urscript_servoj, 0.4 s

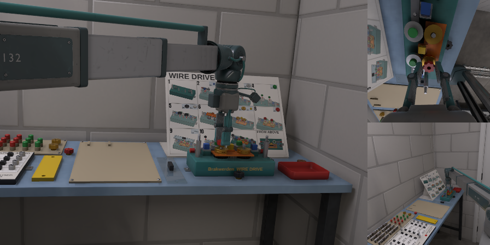R joints 50 91 184 184 0 -91 -149, 587 -629 94, 0 0 -100, -98 -17 0, 30. Torso joints 679. Base. Camera -416 -306 331, 96 -20 -19, -19 -98 6
servoj([0.8639, 1.5930, 0.184, 0.184, -0.0016, -1.5936, -2.6089])
rq_move(176)
set_torso([0.679])
set_base([0.000, 0.000, 0.0000])

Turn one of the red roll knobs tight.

servoj([0.8639, 1.5925, 0.184, 0.184, -0.0010, -1.5957, -2.6086])
rq_move(211)
